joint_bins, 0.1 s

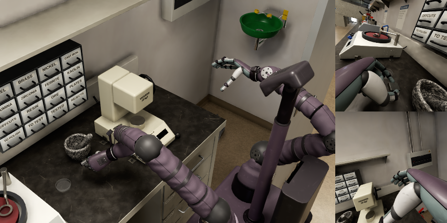R joints 20 -56 14 131 27 28 15, 366 -263 478, 67 50 -55, 72 -60 34, 114, tips 15 -24 137, 21 109 141, 4 109 141, -13 110 136, -28 111 118. L joints 1 39 11 97 74 -58 -2, 724 238 106, 74 -6 -67, -8 -100 0, 9, tips 15 -25 139, 15 -59 140, 7 -37 66, -9 -36 59, -23 -36 53. Torso joints 523. Camera -301 1006 1445, 46 -62 -64, -79 -62 3

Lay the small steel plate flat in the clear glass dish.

128 128 128 128 128 128 128 255 128 128 128 128 128 128 128 128 128 128 128 128 128 128 128 135 129 125 123 129 137 118 0 128 127 128 128 128 128 128 128 128 128 128 128 128 128 128 128
